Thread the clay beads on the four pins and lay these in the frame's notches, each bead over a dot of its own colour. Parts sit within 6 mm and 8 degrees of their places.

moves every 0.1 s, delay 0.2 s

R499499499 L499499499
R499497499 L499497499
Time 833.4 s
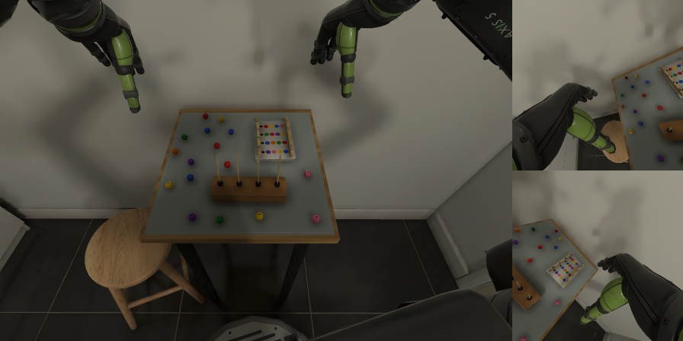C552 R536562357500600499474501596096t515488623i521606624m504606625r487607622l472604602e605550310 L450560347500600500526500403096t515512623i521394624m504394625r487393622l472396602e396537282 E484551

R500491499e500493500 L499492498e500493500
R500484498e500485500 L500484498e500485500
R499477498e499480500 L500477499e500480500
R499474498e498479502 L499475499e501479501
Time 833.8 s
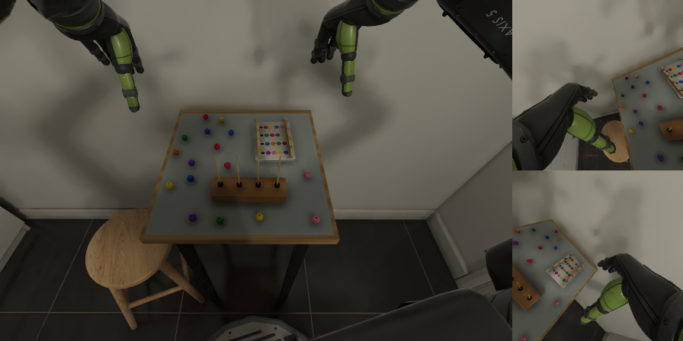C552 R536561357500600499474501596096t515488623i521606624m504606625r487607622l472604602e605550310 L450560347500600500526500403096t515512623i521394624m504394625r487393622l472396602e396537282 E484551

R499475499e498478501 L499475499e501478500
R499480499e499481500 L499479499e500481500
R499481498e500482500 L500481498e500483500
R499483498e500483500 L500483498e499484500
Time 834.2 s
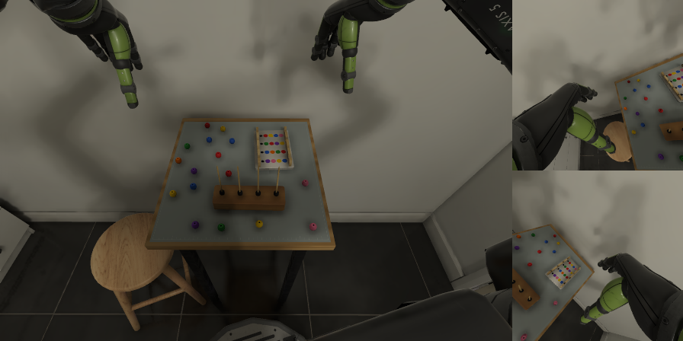C552 R536560357500600499474501596096t515488623i521606624m504606625r487607622l472604602e604549311 L450558347500600500526500403096t515512623i521394624m504394625r487393622l472396602e396536282 E484551

R500481499e500482500 L499481498e500482500
R500481499e500483500 L499482499e500483500
R499481498e499483501 L499483499e500484500
R499483498e499484501 L499484498e500484501
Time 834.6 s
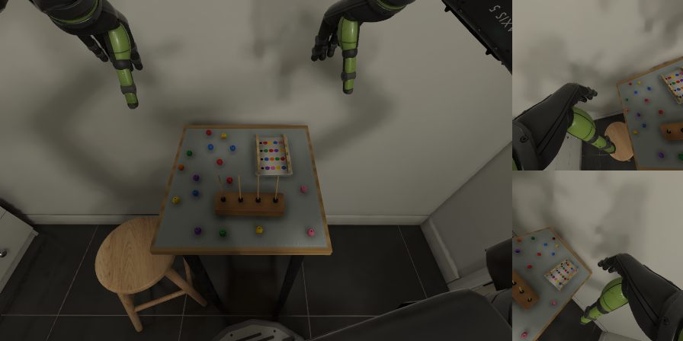C552 R536560357500600499474501596096t515488623i521606624m504606625r487607622l472604602e604550310 L450558347500600500526500403096t515512623i521394624m504394625r487393622l472396602e396537282 E484551

R499481499e500481500 L499481498e500481500
R499482499e500482500 L499481499e500482500
R499487498e501485499 L499487499e499486501
R499494498 L500494498
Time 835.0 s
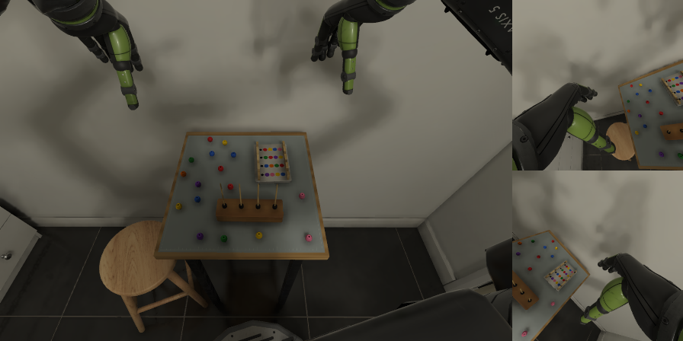C552 R536560356500600499474501596096t515488623i521606624m504606625r487607622l472604602e604549310 L450559347500600500526500403096t515512623i521394624m504394625r487393622l472396602e396536281 E484551

hold
hold
hold
hold
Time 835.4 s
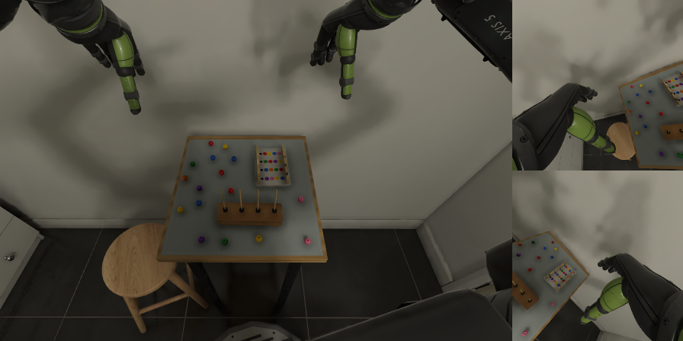C552 R536562356500600499474501596096t515488623i521606624m504606625r487607622l472604602e605551310 L450561346500600500526500403096t515512623i521394624m504394625r487393622l472396602e396537282 E484551

B500500499
L499499499 B499497492
B498491480
B497486467
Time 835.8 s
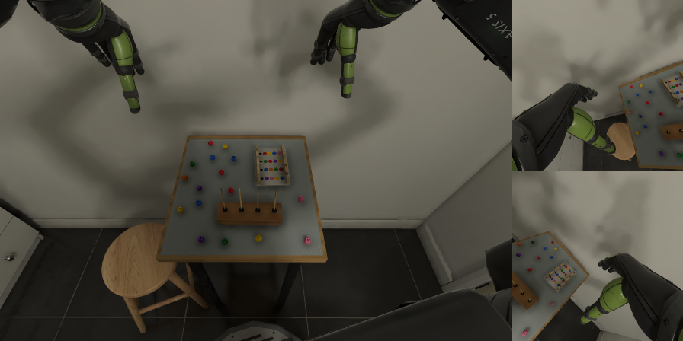C552 R536562356500600499474501596096t515488623i521606624m504606625r487607622l472604602e605550310 L450561346500600500526500403096t515512623i521394624m504394625r487393622l472396602e396537282 E484551

B496481456
B495476445
R503499499 B494473437
B493471430
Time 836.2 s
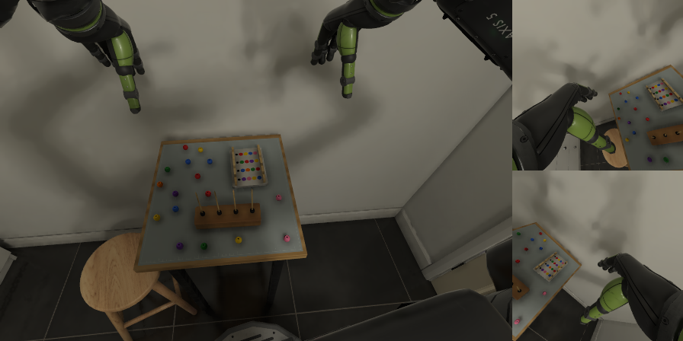C552 R536562356501600499474501596096t515488623i521606624m504606625r487607622l472604602e606550310 L451561346500600500526500403096t515512623i521394624m504394625r487393622l472396602e397537282 E484551

B493469426
B493469425
B492470427
B492471430
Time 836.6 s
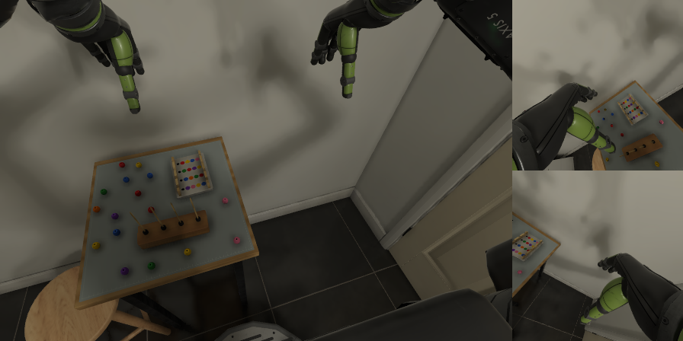C552 R536562356500600499474501596096t515488623i521606624m504606625r487607622l472604602e605550310 L450561346500600500526500403096t515512623i521394624m504394625r487393622l472396602e396537281 E484551

B494473436
B495476444
B496480453
B497485465
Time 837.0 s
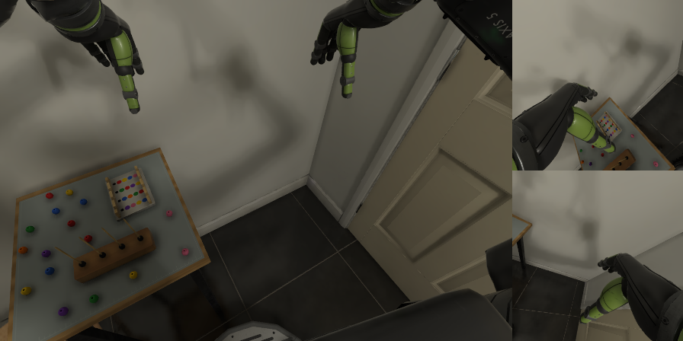C552 R535562356500600499474501596096t515488623i521606624m504606625r487607622l472604602e601550312 L450560346500600500526500403096t515512623i521394624m504394625r487393622l472396602e392537279 E484551

B498491477
B499496491
hold
hold
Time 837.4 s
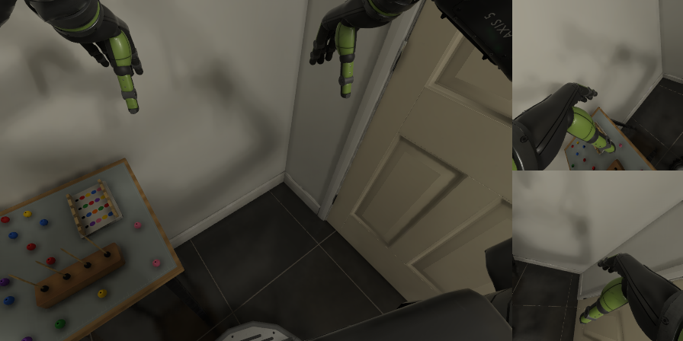C552 R535562356500600499474501596096t515488623i521606624m504606625r487607622l472604602e603550310 L449561346500600500526500403096t515512623i521394624m504394625r487393622l472396602e394537281 E484551

hold
hold
hold
hold
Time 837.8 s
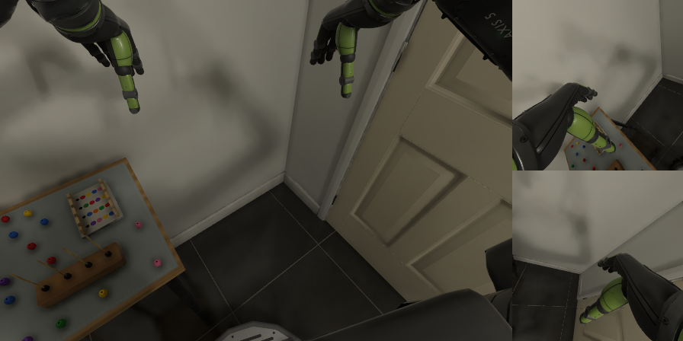C552 R536562356500600499474501596096t515488623i521606624m504606625r487607622l472604602e605550310 L450561347500600500526500403096t515512623i521394624m504394625r487393622l472396602e396537282 E484551

hold
hold
E501500
E514499
